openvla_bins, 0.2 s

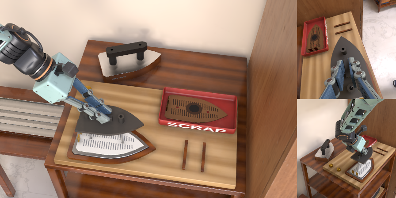R -117 35 1024, 64 55 54, -15 78 -61, 13. Base. Camera 1751, 1 -62 -79

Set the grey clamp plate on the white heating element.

127 141 144 128 128 128 0 128 128 128
